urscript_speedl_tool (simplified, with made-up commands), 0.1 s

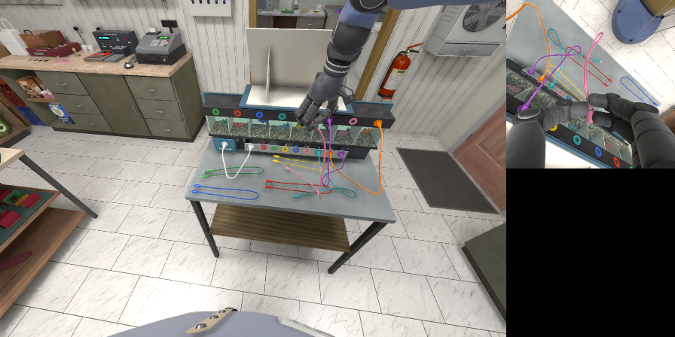R 196 363 537, -7 99 12, -88 0 -48, 1, tips 0 -14 159, 15 4 160, -15 13 161. Base. Camera 706, 0 73 68, 100 0 0

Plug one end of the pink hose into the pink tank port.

speedl(in_tool([0.054, -0.253, 0.065, 0.05, -0.03, 0.90]), a=5)
rq_move(255)
set_thumb([0.000, 0.000, 0.000])
set_index([0.000, 0.000, 0.000])
set_middle([0.000, 0.000, 0.000])
set_base([0.000, 0.000, 0.00])
